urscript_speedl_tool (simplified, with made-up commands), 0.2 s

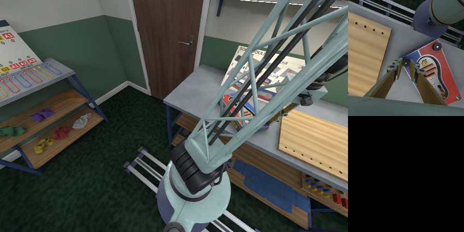R 522 510 391, 0 100 0, -93 0 37, 26. Base. Camera 595, 0 77 63, 100 0 0

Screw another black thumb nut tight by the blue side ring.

speedl(in_tool([0.000, 0.000, 0.000, 0.00, 0.00, 1.41]), a=5)
rq_move(255)
set_base([0.000, 0.000, 0.00])
